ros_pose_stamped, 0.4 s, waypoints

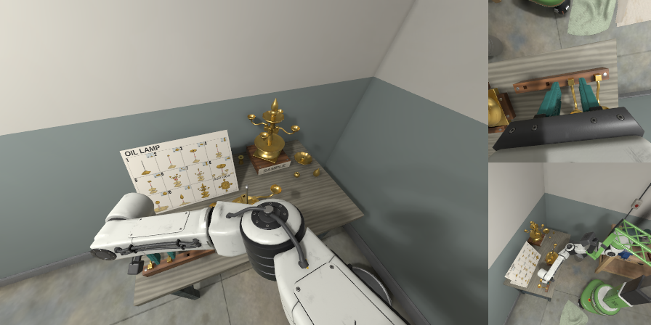R 607 484 99, -18 -11 -98, -50 87 0, 36. Base. Head 10 47. Camera 520 210 689, 67 12 -73, 18 -98 0
pose: {position: {x: 0.6068, y: 0.4844, z: 0.0985}, orientation: {x: 0.254, y: -0.961, z: 0.028, w: 0.103}}
gripper: {position: 0.0360}
base: {forward: 0.0000, left: 0.0000, turn_left: 0.000}
head: {pan: 0.182, tilt: 0.825}

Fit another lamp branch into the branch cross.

pose: {position: {x: 0.6077, y: 0.4874, z: 0.0581}, orientation: {x: 0.256, y: -0.961, z: 0.028, w: 0.101}}
base: {forward: 0.0000, left: 0.0001, turn_left: 0.001}
